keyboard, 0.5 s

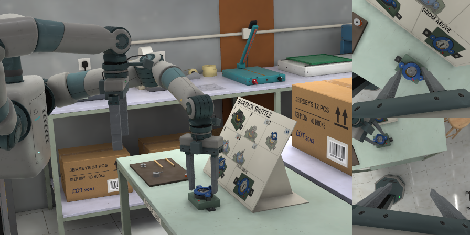R -168 405 1481, 0 100 0, -3 0 -100, 128. L 53 641 1710, 0 100 0, 88 0 -48, 68. Base. Camera 694, -1 23 97, 100 5 0

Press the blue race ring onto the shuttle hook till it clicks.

L> r3 w1 e13
